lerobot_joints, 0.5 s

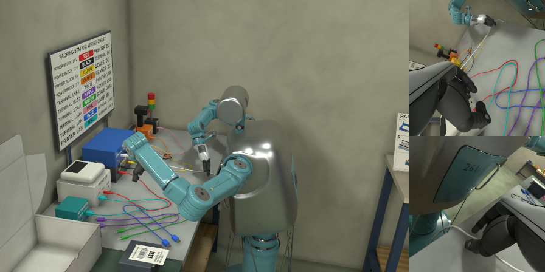R joints 109 55 -94 139 116 -59 -30, 296 -116 20, -17 -5 -98, -33 94 1, 7, tips 15 31 124, 16 63 125, 6 44 75. L joints 125 76 -78 101 126 -86 -61, 484 331 197, 27 0 -96, 0 100 0, 12, tips 18 -28 106, 18 -66 107, 7 -43 74. Torso joints 142. Base. Camera -11 1639 974, 17 -90 -40, -98 -20 4
{"right_j1.pos": 108.9, "right_j2.pos": 55.4, "right_j3.pos": -94.1, "right_j4.pos": 139.4, "right_j5.pos": 115.7, "right_j6.pos": -58.7, "right_j7.pos": -30.2, "right_grip.pos": 8, "right_thumb_x.pos": 14.9, "right_thumb_y.pos": 30.9, "right_thumb_z.pos": 124.3, "right_index_x.pos": 15.6, "right_index_y.pos": 63.1, "right_index_z.pos": 125.4, "right_middle_x.pos": 6.4, "right_middle_y.pos": 43.6, "right_middle_z.pos": 74.5, "left_j1.pos": 124.7, "left_j2.pos": 76.1, "left_j3.pos": -77.6, "left_j4.pos": 101.2, "left_j5.pos": 126.3, "left_j6.pos": -86.5, "left_j7.pos": -61.1, "left_grip.pos": 12, "left_thumb_x.pos": 17.8, "left_thumb_y.pos": -27.9, "left_thumb_z.pos": 105.9, "left_index_x.pos": 17.6, "left_index_y.pos": -66.1, "left_index_z.pos": 107.3, "left_middle_x.pos": 6.6, "left_middle_y.pos": -43.3, "left_middle_z.pos": 73.8, "t1.pos": 141.8, "forward.pos": 0.0, "left.pos": 0.0, "turn_left.pos": 0.0}

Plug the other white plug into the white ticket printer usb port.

{"right_j1.pos": 108.9, "right_j2.pos": 55.4, "right_j3.pos": -94.1, "right_j4.pos": 139.4, "right_j5.pos": 115.6, "right_j6.pos": -58.6, "right_j7.pos": -30.2, "right_grip.pos": 0, "right_thumb_x.pos": 14.9, "right_thumb_y.pos": 38.1, "right_thumb_z.pos": 124.4, "right_index_x.pos": 15.6, "right_index_y.pos": 55.8, "right_index_z.pos": 125.6, "right_middle_x.pos": 6.7, "right_middle_y.pos": 43.5, "right_middle_z.pos": 74.1, "left_j1.pos": 124.7, "left_j2.pos": 76.1, "left_j3.pos": -77.6, "left_j4.pos": 101.2, "left_j5.pos": 126.3, "left_j6.pos": -86.5, "left_j7.pos": -61.1, "left_grip.pos": 12, "left_thumb_x.pos": 18.2, "left_thumb_y.pos": -28.5, "left_thumb_z.pos": 106.0, "left_index_x.pos": 17.5, "left_index_y.pos": -66.7, "left_index_z.pos": 107.1, "left_middle_x.pos": 6.6, "left_middle_y.pos": -43.3, "left_middle_z.pos": 74.0, "t1.pos": 141.8, "forward.pos": 0.0, "left.pos": 0.0, "turn_left.pos": 0.0}
